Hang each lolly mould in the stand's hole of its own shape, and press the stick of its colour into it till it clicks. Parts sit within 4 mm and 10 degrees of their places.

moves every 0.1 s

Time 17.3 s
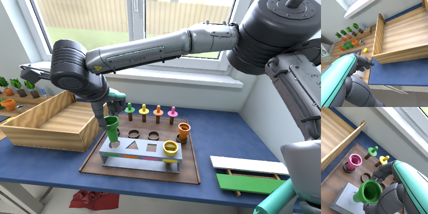C532 R462563326500600500507500600047t515514624i524576625m506576625r490543556l478542551e545500308 L382549293500600500542500409096t515512623i521394624m504394625r487393622l472396602e379551203 E475524

hold
hold
R501509499501500501500
R501519499501500502500
R501524499
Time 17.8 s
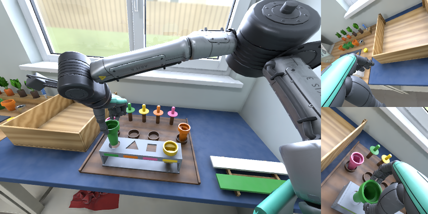C532 R462568326498600501507500600047t515514624i524576625m506576625r490543556l478542551e545501309 L382549293500600500542500409096t515512623i521394624m504394625r487393622l472396602e379551203 E475524

R501525500e496506503
R500526499
R500525499
R500525500
R500524500
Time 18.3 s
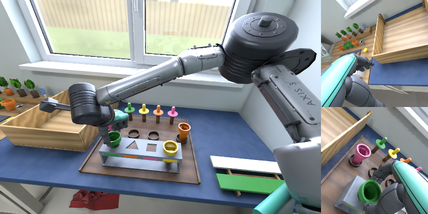C532 R462582326498600501507499600047t515514624i524576625m506576625r490543556l478542551e542505311 L382549292500600500542500409096t515512623i521394624m504394625r487393622l472396602e379551203 E475524

R500519500
R500513500
hold
R501502499
hold
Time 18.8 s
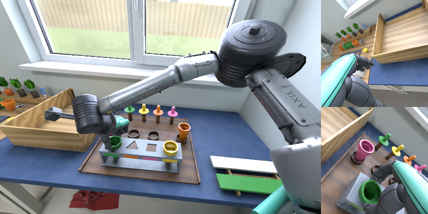C532 R462587326498600501507499600047t515514624i524576625m506576625r490543556l478542551e541508312 L382549292500600500542500409096t515512623i521394624m504394625r487393622l472396602e379551203 E475524

hold
R500499500t501511499i499494499m501494499
Rt500504500i500498500m500498500
Rt500499500i500501500m500501500
R500499500t500499500m499501500
Rt500499500i500502500m500502500
R500498500t500498500i500502500m500502500
R500493500t500495500i500507500m500507500r500499501l500499501
R500486501t500490500i500512500m500512500r500499502l500500503
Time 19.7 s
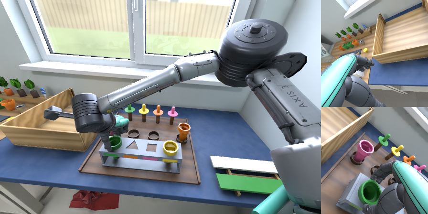C532 R462586326498600501507500600053t515511624i524579625m506579625r490543556l478542551e541507312 L382549292500600500542500409096t515512623i521394624m504394625r487393622l472396602e379551203 E475524

R498477507t500486500i500516500m500516500r500498506l500499503
R494473514t500486500i500515500m500515500r500499504l501497504
R488482527500500499500t500492500r500499506l501498505
R484497538r500499505l500500503
R482506544l500501503
